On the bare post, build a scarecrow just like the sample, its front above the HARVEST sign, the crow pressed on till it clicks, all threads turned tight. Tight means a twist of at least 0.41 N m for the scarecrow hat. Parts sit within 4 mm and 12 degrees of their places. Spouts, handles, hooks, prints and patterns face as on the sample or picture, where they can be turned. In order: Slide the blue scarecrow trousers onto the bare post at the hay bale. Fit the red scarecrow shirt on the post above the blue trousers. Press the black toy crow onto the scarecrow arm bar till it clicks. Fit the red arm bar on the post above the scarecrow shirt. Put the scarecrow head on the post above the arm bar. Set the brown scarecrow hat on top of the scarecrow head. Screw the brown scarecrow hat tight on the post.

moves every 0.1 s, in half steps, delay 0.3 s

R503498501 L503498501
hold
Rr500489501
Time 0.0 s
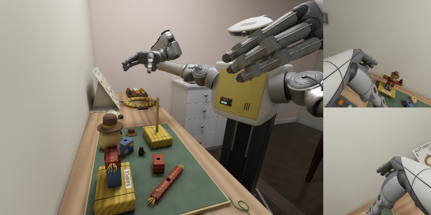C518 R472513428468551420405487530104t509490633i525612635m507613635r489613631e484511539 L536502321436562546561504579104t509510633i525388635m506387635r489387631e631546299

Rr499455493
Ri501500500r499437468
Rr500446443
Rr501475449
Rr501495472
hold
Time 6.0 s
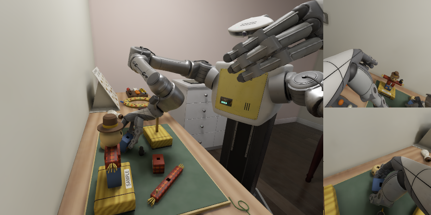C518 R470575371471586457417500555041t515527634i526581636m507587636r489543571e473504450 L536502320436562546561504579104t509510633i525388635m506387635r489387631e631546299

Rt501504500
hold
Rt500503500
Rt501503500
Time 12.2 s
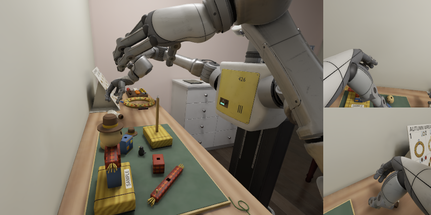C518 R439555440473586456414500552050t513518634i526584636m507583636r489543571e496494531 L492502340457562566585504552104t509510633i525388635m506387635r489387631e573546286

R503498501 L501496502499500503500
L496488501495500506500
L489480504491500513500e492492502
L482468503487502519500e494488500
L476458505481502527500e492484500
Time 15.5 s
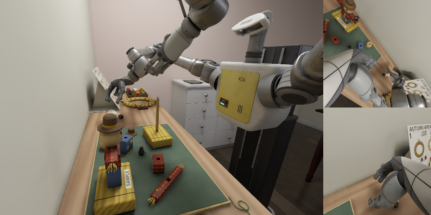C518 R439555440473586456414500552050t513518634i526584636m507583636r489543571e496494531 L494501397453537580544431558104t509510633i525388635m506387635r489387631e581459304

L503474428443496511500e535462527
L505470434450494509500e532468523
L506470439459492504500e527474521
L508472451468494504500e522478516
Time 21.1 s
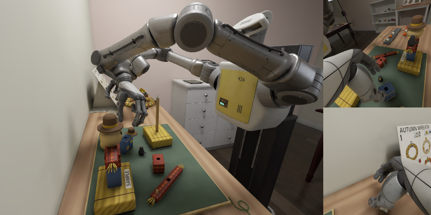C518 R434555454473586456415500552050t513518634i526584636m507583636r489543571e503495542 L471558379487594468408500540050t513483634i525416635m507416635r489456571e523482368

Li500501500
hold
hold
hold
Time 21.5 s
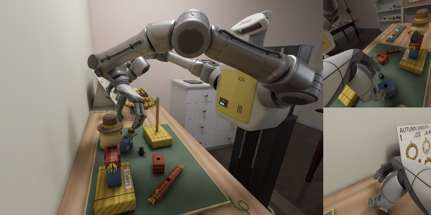C518 R434555454473586456415500552050t513518634i526584636m507583636r489543571e503495542 L470560379488594468407500536050t513482634i526416635m507416636r489456572e522485368

R505498496 L503498497
R505496494
hold
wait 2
L503506497
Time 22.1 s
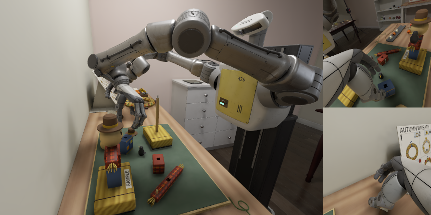C518 R434555454473586456415500552050t513518634i526584636m507583636r489543571e503495541 L470560379487594468407500536049t513482634i526417635m507416636r489456572e522485368

L501516496
L500532492500498500500
L499542490
L501544489
L501538489t500499500i500502500m500502500
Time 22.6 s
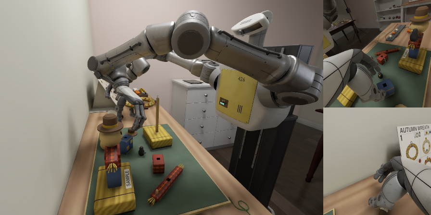C518 R434555454473586456415500552050t513518634i526584636m507583636r489543571e503495541 L470564378488594468406500535049t513482634i526417635m507416636r489456572e521487367

L501526491t501495500i500505500m500505500
L502518493m500505500
Lt501496500i500505500m500506500
Lt501496500i500505500m500506500
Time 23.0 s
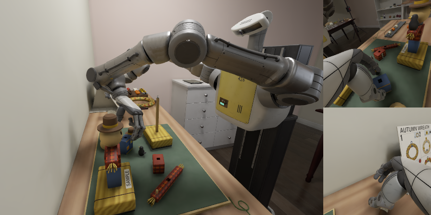C518 R434555454473586456415500552050t513518634i526584636m507583636r489543571e503495541 L469571376488594468406500535048t513482634i526418635m507417636r489456572e519492366

L502498499i500505500m500506500
Lt501496500i500505500m500506500
Lt501496500i500505500m500506500
Lt500501500i500505500m500500499
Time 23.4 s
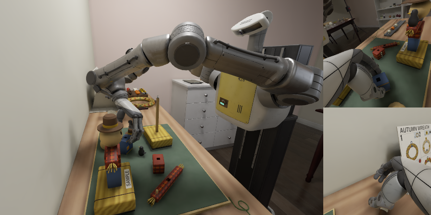C518 R434555454473586456415500552050t513518634i526584636m507583636r489543571e503495541 L469573376488594468406500535035t514476634i526424635m507425636r489456572e519493366

L504496499t500499500i500501500m500502499
L504490499t501492498i499502499m500504498r500500498
L504482499t502484497i499505499m500508498r500500497
L506468498500496500500t502481496i499507498m499509497r500500497
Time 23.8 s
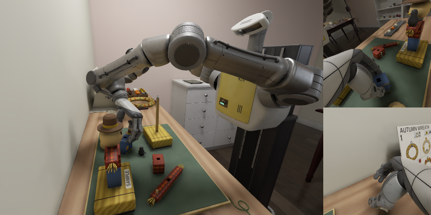C518 R434555454473586456415500552050t513518634i526584636m507583636r489543571e503495541 L469573376488594468406500535031t514476634i526429636m507428636r489456572e519493366

L508452500500494500500t501483496i499508498r500500497
L513436500500488500500t501483496i499509498m499510497r500500497e508472506
L518426503500480500500t501483496r500500497
L525414505500472500500t501483496r500500497
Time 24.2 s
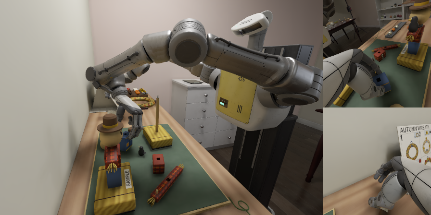C518 R434555454473586456414500552050t513518634i526584636m507583636r489543571e503495541 L470567376489594468406500533028t515473634i525429636m506429635r489456568e520490366

L532408509500468500500t501482495r500499497
L537406512500466500500t501482495i499508497r500499497
L543406516499466498500t501482495m500510496r500499497e523450507
L546410521499466498500t501482495r500499497e533434525
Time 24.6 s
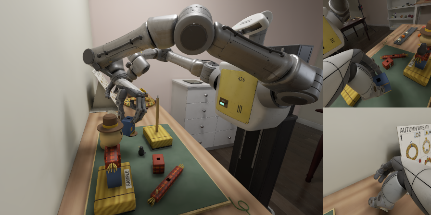C518 R434555454473586456414500552050t513518634i526584636m507583636r489543571e503495541 L475550378494594466401499515028t515474634i525429636m506429636r489456564e524481364

L548412527500468500500t501482496e538430536
L550416533500468500500t501482496i499508498r500499499e540436536
L552424538502466499500t501482496r500499499e540444534
L550444547502468499500t501482495e527464513
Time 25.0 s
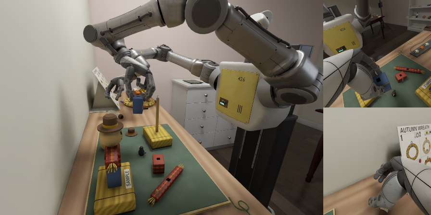C518 R434555454473586456414500552050t513518634i526584636m507583636r489543571e503495541 L484530382503594466400500491028t515474634i525429635m507430636r489455561e531466367

L546466553500474500500t501482495e512486490
L535490546499480498500t501482495e497504482
L528508535501484497500t501482496e490512482
L517518522t501482496e486518483
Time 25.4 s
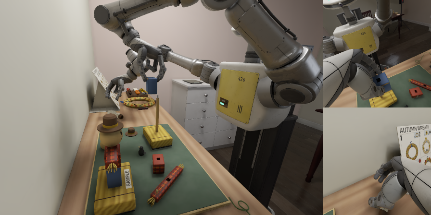C518 R434555454473586456414500552050t513518634i526584636m507583636r489543571e503495541 L494518393510594467405499469028t515474634i525429635m507430635r489454560e539456370

L509516508t501482496e487520485
L504508501t501482495e489516491
Lt501482495
L504500499t501482495
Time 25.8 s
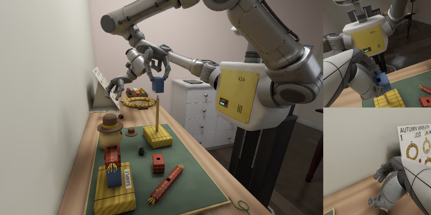C518 R434555454473586456415500552050t513518634i526584636m507583636r489543571e503495541 L497521398513594468407500463028t515474634i525429635m507430635r489454560e538457366

Lt500482496
Lt500482496
Lt500482496
L503500497501500502500t500482495
L503504497505500503500t500482495
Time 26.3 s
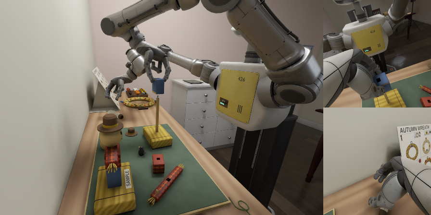C518 R434555454473586456414500552050t513518634i526584636m507583636r489543571e503495541 L498521398513594469407500463028t515474634i525429635m507430635r489454560e537458366

L506510498507502502500t500482495
L506518498505502503500t500482496
L504524499t500482496
L502528499t500482496
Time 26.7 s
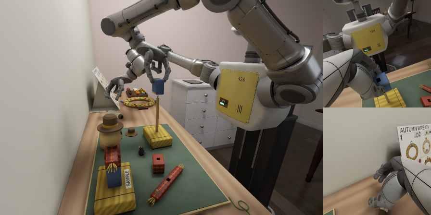C518 R434555454473586456415500552050t513518634i526584636m507583636r489543571e503495541 L498522398512595470407500463028t515474634i525429635m507430635r489454560e537458365

L502534499t500482495
L504544499t500482495
L503554497t500482495e476536484
L503562497t500482496e472542484
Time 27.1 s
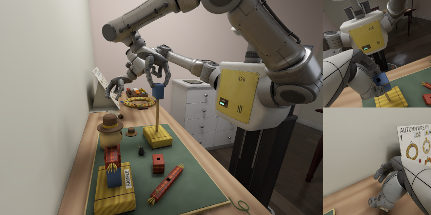C518 R434555454473586456414500552050t513518634i526584636m507583636r489543571e503495541 L498528398511595472407500463028t515474634i525429635m507430635r489454560e536460363

L503568497t500482496
L504570499t500482496
L504570499t500482495i499507498
L504568499t500482495
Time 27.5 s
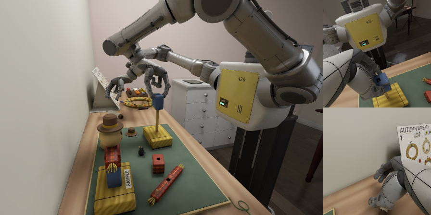C518 R434555454473586456415500552050t513518634i526584636m507583636r489543571e503495541 L498539398511595471407500464028t515474634i525429635m507430635r489454560e533465361

L502562499t500482495
L502552499t500482496
L504538499t500482496e484534495
L504524499t500482496e486532490
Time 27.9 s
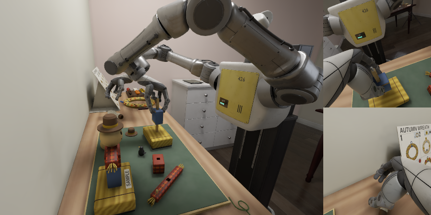C518 R434555454473586456415500552050t513518634i526584636m507583636r489543571e503495541 L498554398511595471407500463028t515474634i525429635m507430635r489454560e528472360

L502512499t500482495e489524493
L502504499t500482495
Lt500482495
R502500499 Lt500482495
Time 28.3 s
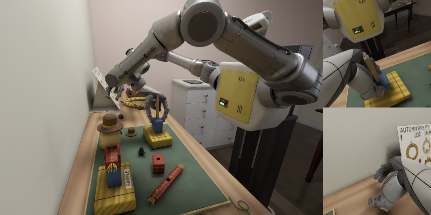C518 R434555454473586456414500552050t513518634i526584636m507583636r489543571e503495541 L498563398511595472407500464028t515474634i525429635m507430635r489454560e525479358

Lt500482496
Lt500491498i500503499m500505498
Lt500501500i500501500m500501500
Li500499500m500499500
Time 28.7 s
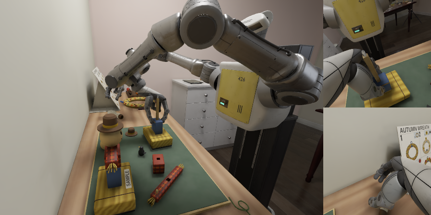C518 R434555454473586456414500552050t513518634i526584636m507583636r489543571e503495541 L498564398511595472407500463028t515474634i525429635m507430635r489454560e525479358

hold
Lt500501500i500499500m500499500
Li500498500m500499500
Lt499504500i500495500m500495500r500500501
Lt499507500i500490500m500489500r500502505
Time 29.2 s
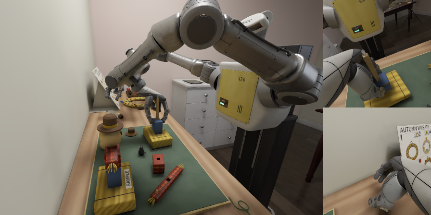C518 R434555454473586456415500552050t513518634i526584636m507583636r489543571e503495541 L498564398511595472407500463032t514476634i526428635m507428635r489454560e525479358

Li500491500m500489500r500503507
Lt499503500i500494500m500493500r500503507
Lr500501506
Li500499500r500500504
hold
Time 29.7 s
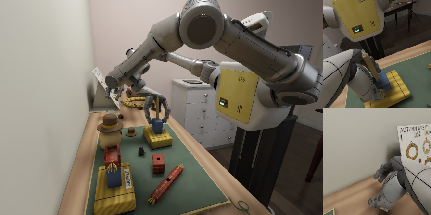C518 R434555454473586456414500552050t513518634i526584636m507583636r489543571e503495541 L498564398511595472407500464049t513483634i526418635m507417636r489456565e525479358

Lr500500502
L502494499r500500501
L501488502
L500478506
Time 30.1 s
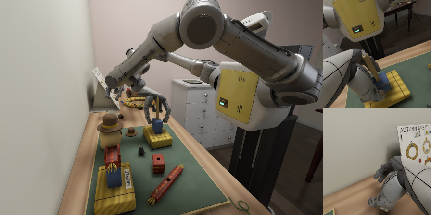C518 R434555454473586456415500552050t513518634i526584636m507583636r489543571e503495541 L498564398511595472407500463050t513483634i526417635m507416636r489457571e525479358

L500470513
L497456518
L494440521
L493424525498500501500
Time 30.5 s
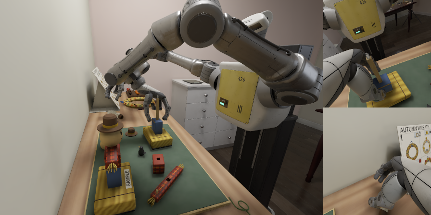C518 R434555454473586456415500552050t513518634i526584636m507583636r489543571e503495541 L497560400511595472407500463050t513483634i526417635m507416636r489457571e526478359

L494410527497502499500
L495402516495504497500e512472540
L502400499489504497500
L511418469484506495500
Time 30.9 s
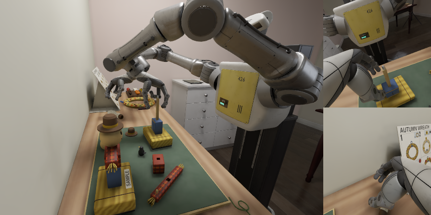C518 R434555454473586456415500552050t513518634i526584636m507583636r489543571e503495541 L495547404511595471407500464050t513483634i526417635m507416636r489457571e527474362

L521450433481508493500
L523474405481508493500
L522484395484508495500
L519488394486506496500e522478462
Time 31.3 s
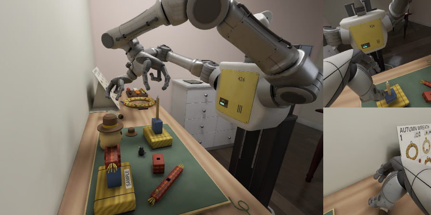C518 R434555454473586456414500552050t513518634i526584636m507583636r489543571e503495541 L496528401512592463405500468050t513483634i526417635m507416636r489457571e531467367

L516490395487506498500e525474471
L513502400487506498500e517484474
L508528405484506496500e502504474
L505558423482508495500
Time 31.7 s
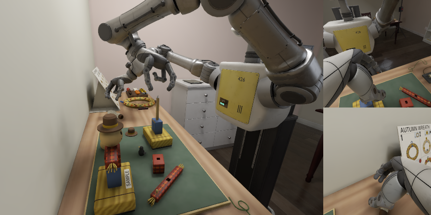C518 R434555454473586456414500552050t513518634i526584636m507583636r489543571e503495541 L500525377513587452404499473050t513483634i526417635m507416636r489457571e538459357

L501584448478510496500
L499602475478510496500
L498606492478510496500
L499602503480510498500e452564542
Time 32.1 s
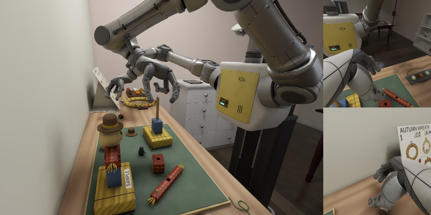C518 R434555454473586456415500552050t513518634i526584636m507583636r489543571e503495541 L501536360512579440402499479050t513483634i526417635m507416636r489457571e536462353

L500596506483508499500e457564545
L499584511487508498500
L499568511491506499500
L500546506494504500500
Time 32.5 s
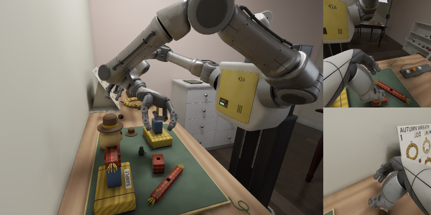C518 R434555454473586456415500552050t513518634i526584636m507583636r489543571e503495541 L500557360510569428401499485050t513483634i526417635m507416636r489457571e527475361

L501528504496502501500
L503516503498502501500
hold
hold
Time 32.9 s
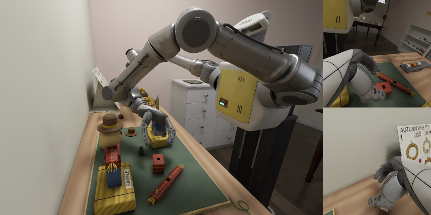C518 R434555454473586456415500552050t513518634i526584636m507583636r489543571e503495541 L499568361509564424401500488050t513483634i526417635m507416636r489457571e523482365

hold
L502504493
L502514487e493520485
L504526480e491532471
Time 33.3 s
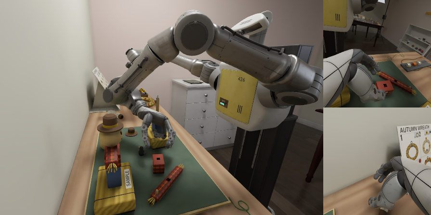C518 R434555454473586456414500552050t513518634i526584636m507583636r489543571e503495541 L499569362508564424401500489050t513483634i526417635m507416636r489457571e522484366

Re499496496 L504536474e489536472
L504536474
L506530477t500498500i500501500m500502500
L505522484t501495500i500505500m500505500
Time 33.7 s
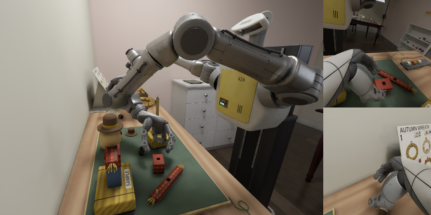C518 R434555454473586456414500552050t513518634i526584636m507583636r489543571e503495541 L499573359508564424401500489050t513483634i526417635m507416636r489457571e521487363

L503514489t501495500m500505500
L502508493501500502500t501495500i500504500m500505500
L503502497t501496500i500504500m500505500
Lt501496500i500504500m500505500
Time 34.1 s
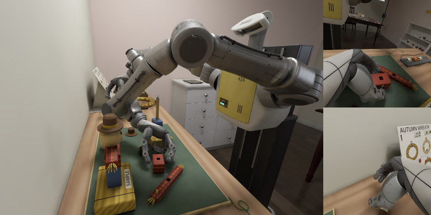C518 R434555454473586456415500552050t513518634i526584636m507583636r489543571e503494541 L500580354508564424401500489042t514479634i526421635m507420636r489457571e520492359

Lt501496500i500504500m500506500
Lt501496500i500504500m500506500
Lt500501500i500504500m500500499
Li500505500
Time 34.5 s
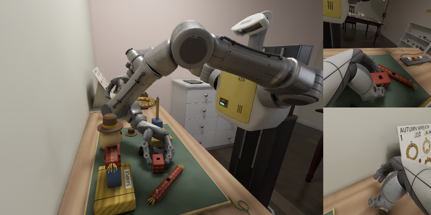C518 R434555454473586456415500552050t513518634i526584636m507583636r489543571e503494541 L500580354508564424401499489033t514475634i526425635m507426636r489457571e520492359

L502490499t501494499i500501500m499504499
L502480499t501486497i499503499m499508498r500499497
L500462500500504500500t502480495i499505498m499510497r500500497
L498446501500508500500t502481496i499507498r500500497
